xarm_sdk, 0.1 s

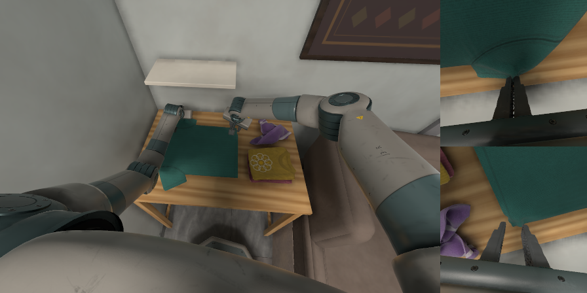R 740 89 81, 42 7 -91, 22 96 18, 32. L 814 409 23, 66 11 -74, -17 99 0, 3. Base. Head 14 54. Camera 128 20 762, 56 14 -81, 25 -97 0
right.set_servo_cartesian([739.5, 89.4, 81.3, 168.8, 22.5, 162.7])
right.set_gripper_position(216)
left.set_servo_cartesian([814.1, 408.8, 22.7, -179.9, 42.4, -170.0])
left.set_gripper_position(20)
base.move(0.0, 0.0, 0.0)
head.move(14.3, 54.3)

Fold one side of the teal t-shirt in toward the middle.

right.set_servo_cartesian([736.1, 85.2, 81.4, 168.8, 22.5, 162.5])
left.set_servo_cartesian([813.3, 403.6, 23.2, -179.9, 42.8, -170.5])
left.set_gripper_position(12)
base.move(2.2, -0.1, 0.2)
head.move(14.4, 54.3)
